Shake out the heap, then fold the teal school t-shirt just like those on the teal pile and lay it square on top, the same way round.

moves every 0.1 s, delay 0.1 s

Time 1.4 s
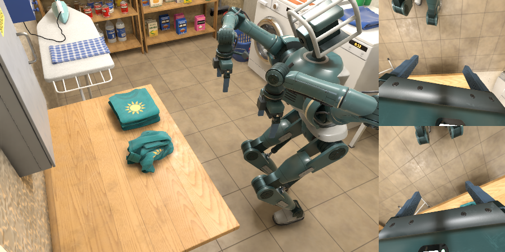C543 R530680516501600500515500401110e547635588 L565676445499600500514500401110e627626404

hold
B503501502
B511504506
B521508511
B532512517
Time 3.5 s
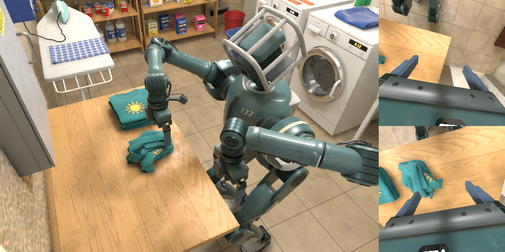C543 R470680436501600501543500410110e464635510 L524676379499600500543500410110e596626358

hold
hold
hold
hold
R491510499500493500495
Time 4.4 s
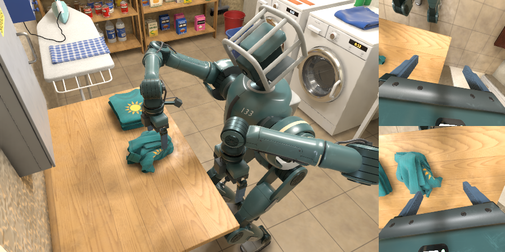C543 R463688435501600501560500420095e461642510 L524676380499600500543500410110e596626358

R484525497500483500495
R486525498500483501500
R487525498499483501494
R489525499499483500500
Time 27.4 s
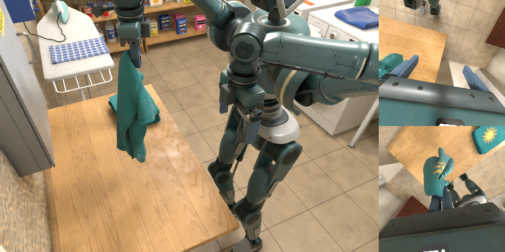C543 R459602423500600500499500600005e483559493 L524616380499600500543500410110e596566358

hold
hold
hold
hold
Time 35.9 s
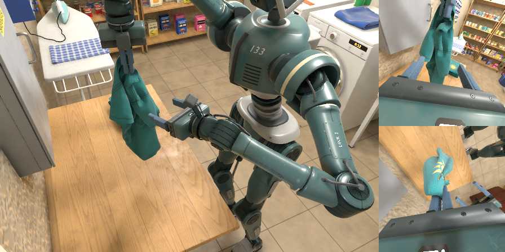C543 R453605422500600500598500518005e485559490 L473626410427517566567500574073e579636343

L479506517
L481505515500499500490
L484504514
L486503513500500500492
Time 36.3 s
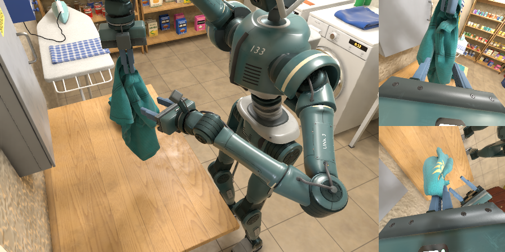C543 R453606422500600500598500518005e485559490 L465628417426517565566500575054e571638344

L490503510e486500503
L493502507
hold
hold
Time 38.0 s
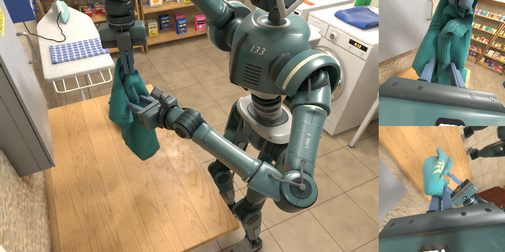C543 R453606422500600500598500518005e485559490 L453630423426517565566500575036e555641349

L492502508
L492502509
L492502510
L493502510
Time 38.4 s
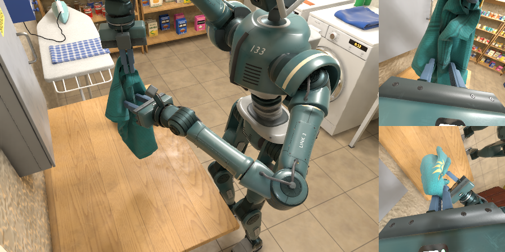C543 R453606422500600500598500518005e485559490 L449631427426518565566500575036e551642351

L496501506
hold
hold
hold
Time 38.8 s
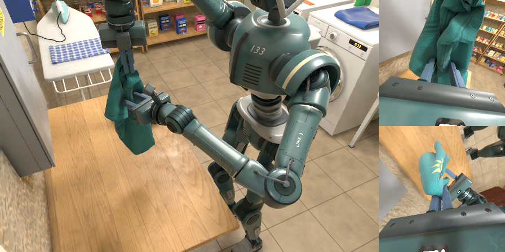C543 R453606422500600500598500518005e485559490 L448631429426517565566500575036e549642352

hold
hold
hold
hold
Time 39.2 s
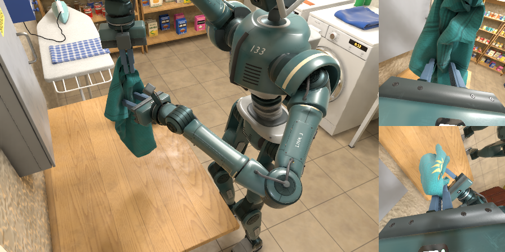C543 R453606422500600500598500518005e485559490 L448631429426517565566500575036e549642352

hold
hold
hold
hold
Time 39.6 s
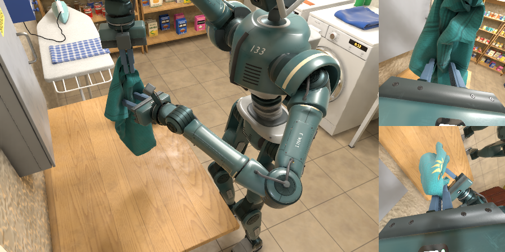C543 R453606422500600500598500518005e485559490 L448631429426518565566500575036e549642352

hold
hold
hold
hold
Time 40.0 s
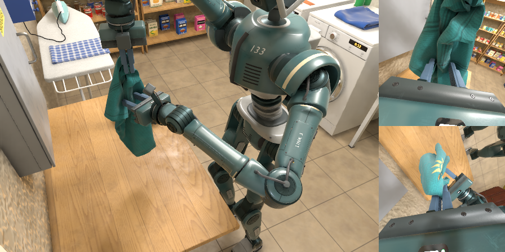C543 R453606422500600500598500518005e485559490 L448631429426518565566500575036e550642352

hold
hold
hold
hold
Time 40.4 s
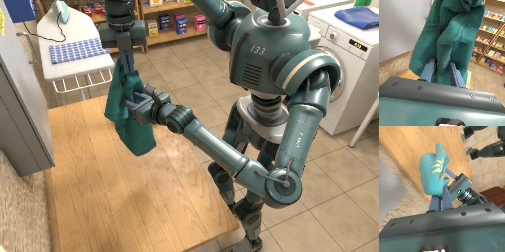C543 R453606422500600500598500518005e485559490 L448631429426518565566500575036e550642352

hold
hold
hold
hold
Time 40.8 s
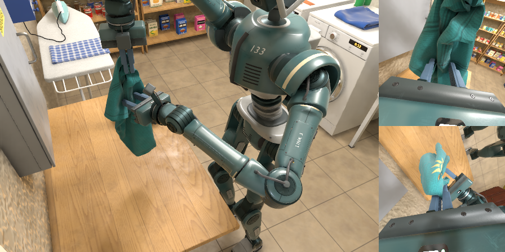C543 R453606422500600500598500518005e485559490 L448631429426518565566500575036e550642352

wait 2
L498501502500500500496
L496501503500500500491
L496501503
L497501502500500500503
hold
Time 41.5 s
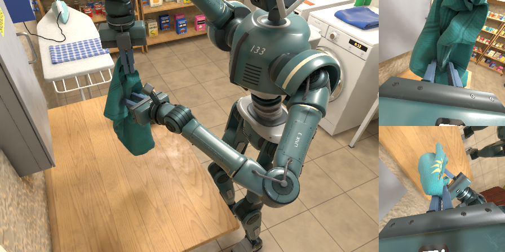C543 R453606422500600500598500518005e485559490 L447632430426518565566500575027e548643353

L500500501
L500500501500500500490
hold
hold
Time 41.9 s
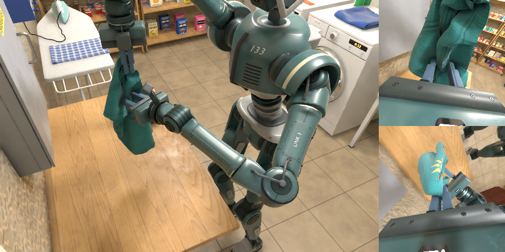C543 R453606422500600500598500518005e485559490 L447632430426517565566500575023e548643353

hold
L500500499500500500490
hold
hold
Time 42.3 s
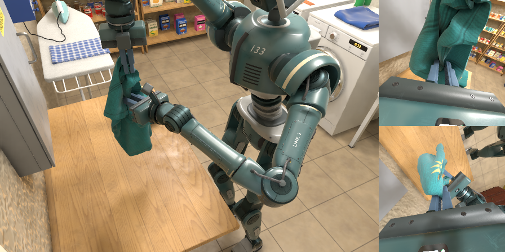C543 R453606422500600500598500518005e485559490 L447632430426517565566500575011e548643353

hold
L500500500500500500495
L500500500500500500495
hold
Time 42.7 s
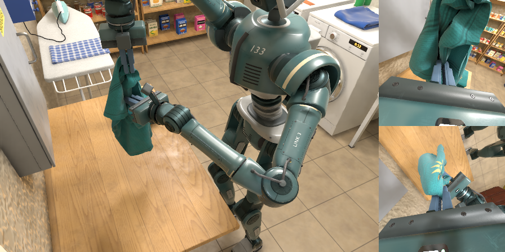C543 R453606422500600500598500518005e485559490 L447632430426517565566500575002e548643353

hold
hold
hold
hold
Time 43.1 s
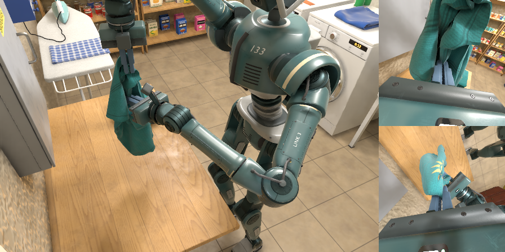C543 R453606422500600500598500518005e485559490 L447632430426517565566500575002e548643353

hold
hold
hold
hold
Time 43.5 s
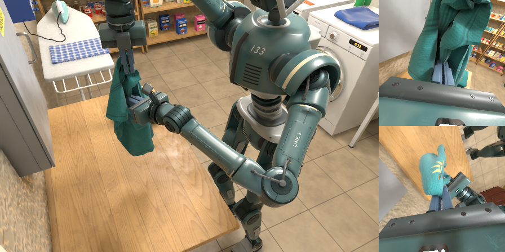C543 R453606422500600500598500518005e485559490 L447632430426517565566500575002e548643353

hold
hold
hold
hold
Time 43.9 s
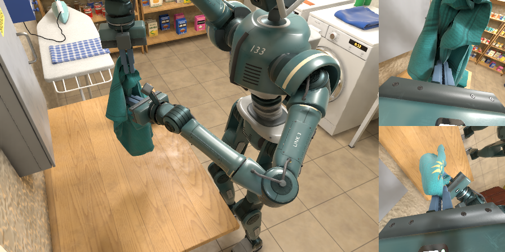C543 R453606422500600500598500518005e485559490 L447632430426517565566500575002e548643353

hold
hold
hold
hold
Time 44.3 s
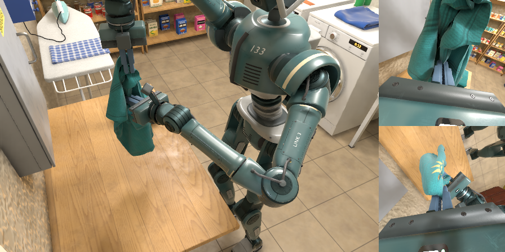C543 R453606422500600500598500518005e485559490 L447632430426517565566500575002e548643353

hold
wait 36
R493508513501497500500 L504494497496502497500
R486516525501495500500 L507489494493503493500
R483519530500494500500 L508487493492503491500
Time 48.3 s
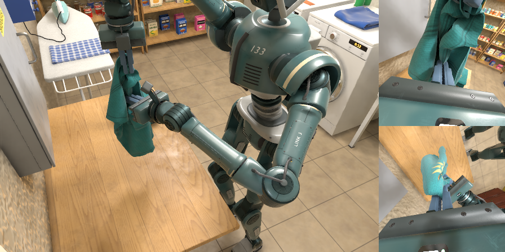C543 R450609427500600501598499522005e483559495 L448629428429524566568500573002e547639352

R485517527500494500500e485503529 L508489493492502491500
R487515523500494500500e484506526 L508490492492502492500
R489513519500493500500e487506521 L507491493492503492500
R491511516500493500500 L506493495492503492500
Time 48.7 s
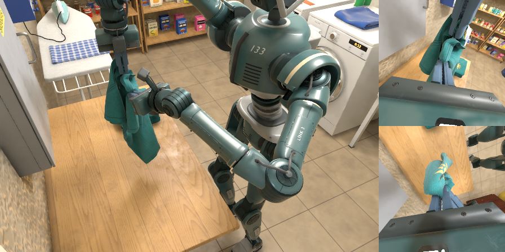C543 R445616437501600500595499531005e476561506 L452625425435540564570500571002e546630350

R492508513500494501500 L506494496492503491500
R495506509500494501500 L505497496491503491500
R497504506500494500540 L503499497492503492500
R499502503501496500540 L501500499495502495500
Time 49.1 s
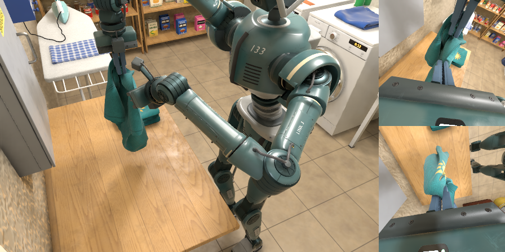C543 R442619441500600500592500540007e474562510 L454624424444556561573500568002e542623351

R499500501501498500540
R500499500500499500534
R500500500500500500500
L500499500
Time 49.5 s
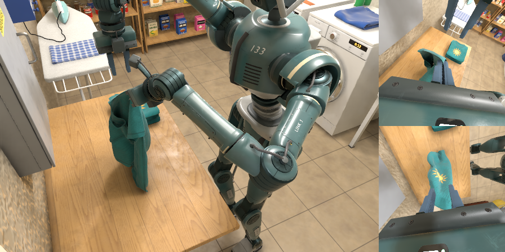C543 R442619442500600500591500542043e474562510 L454624424445558560574500567002e541622351

hold
hold
hold
hold
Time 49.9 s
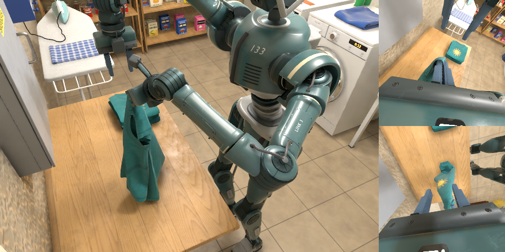C543 R442619442500600500591500542050e474562510 L454624424445558560574500567002e541622351

hold
hold
hold
hold
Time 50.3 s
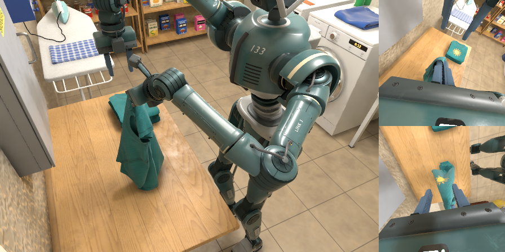C543 R442619442500600500591500542050e474562510 L454624424445558560574500567002e541622351

R500499501500499500504
R499497505500493500500 L501499499498502498500
R498494511500487500507 L503497498495504496500
R496490521500483500500 L504492497494505495500
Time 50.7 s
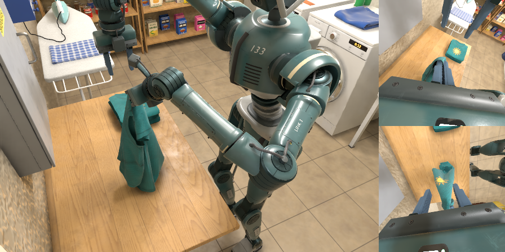C543 R442618443500600500588500548057e474562511 L454623424447560560575500566002e541622351

R494485530500482500503 L505489496494505495500
R492481537500483500500 L506486495494505496500
R492480538500484500500 L506486495494504496500
R495488525500490500500 L504491497496503497500
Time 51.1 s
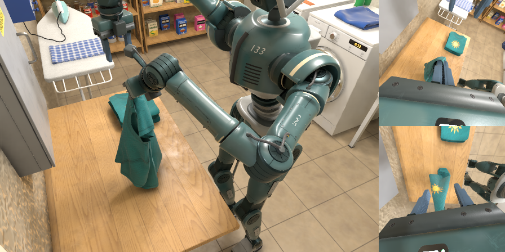C543 R438610458500600500571500570060e473561525 L457618422457570557580500560002e537615353

R498496509 L501497499
hold
hold
hold
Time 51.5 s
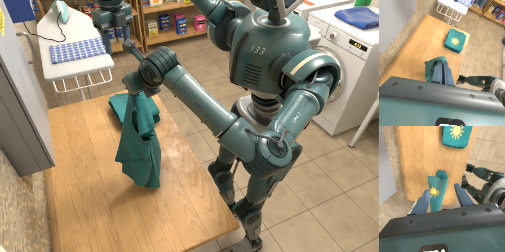C543 R438609460500600500569500573060e474562527 L457617421459571557581500559002e536614353

hold
hold
R498500512497487501500 L502494497497501498500
R495501525493475502500 L504488495494502496500
